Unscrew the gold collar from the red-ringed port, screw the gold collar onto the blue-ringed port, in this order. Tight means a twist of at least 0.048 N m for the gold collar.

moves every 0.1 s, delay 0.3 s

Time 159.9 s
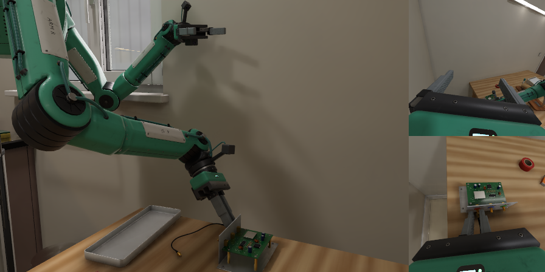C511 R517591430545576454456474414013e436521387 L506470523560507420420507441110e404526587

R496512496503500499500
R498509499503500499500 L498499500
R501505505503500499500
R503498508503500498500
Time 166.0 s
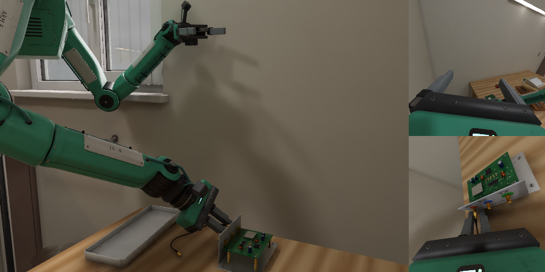C511 R518596431576564513463558427014e410518375 L506470522559507420420507441110e404526587

L499499500
hold
R499498501
R500494504
R501490504
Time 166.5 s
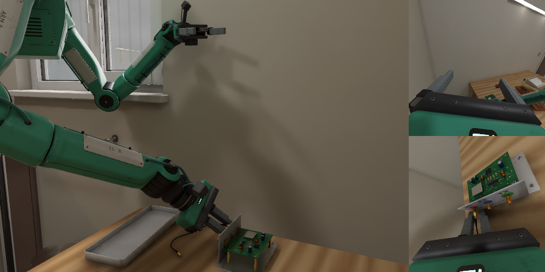C511 R518596431576564513463558427014e410519375 L506470522560507420420507441110e404526587

R499488500
R498486497501500499500
R497486496
R497488497
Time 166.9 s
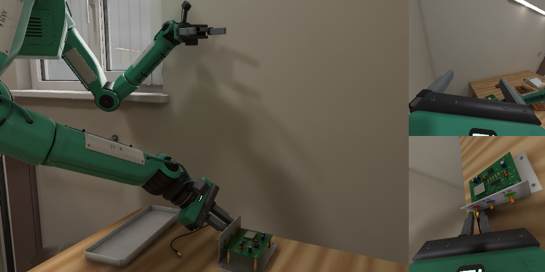C511 R518594432575565513463558427015e411517373 L506470522559507420420507441110e404526587

hold
R500495501
hold
hold
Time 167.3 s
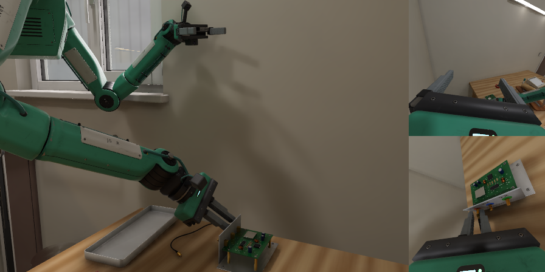C511 R517590430575564513463558428015e410515370 L506470522560507420420508441110e404526587

hold
R498500503
R496503505e494507507
R496505505
R496504503
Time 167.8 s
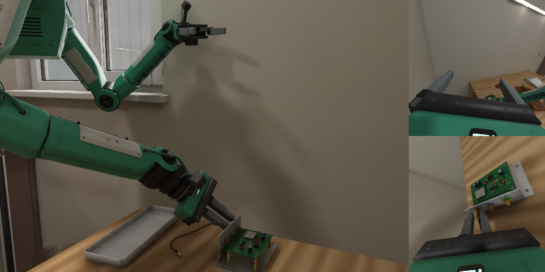C511 R517590430576564513463558428014e410515371 L506470522560507420420507441110e404526587

R497502502
L498499500
hold
R499499500500500500487
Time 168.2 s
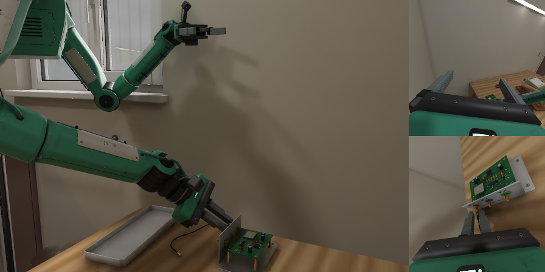C511 R516592431576564513463559428013e408517373 L506470522560507420420507441110e404526587

hold
hold
hold
hold
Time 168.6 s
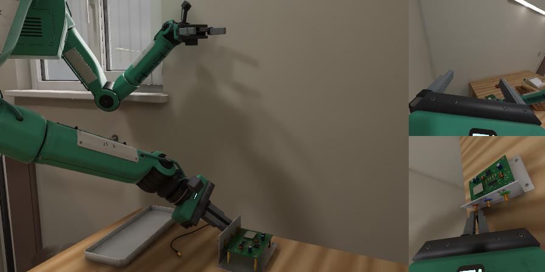C511 R516593431576564513463559428007e408517373 L506470522559507420420507441110e404526587

hold
R498499501495500502500
R498499500490500505500
R498499500483500508500
R497499500477499511500
R497499500472499514500
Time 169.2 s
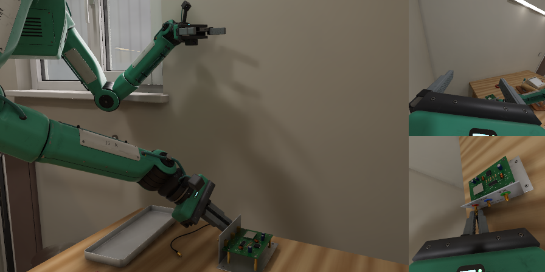C511 R516593431573568508461552424007e411516372 L506470522560507420420507441110e404526587

R496499500470499515500
R496498501470499515500
R496498501470499515500
R496498501473499514500
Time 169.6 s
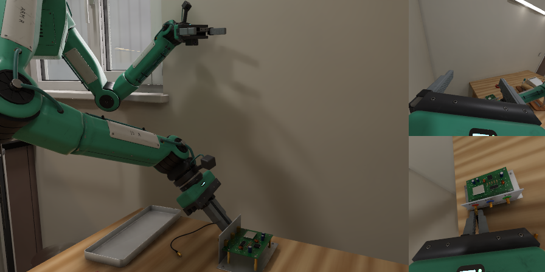C511 R516593431558578479454511412007e425517377 L506470522560507420420507441110e404526587

R496497501477499512500
R496497501483499508500
R496497501489500505500
R496497502495500503500
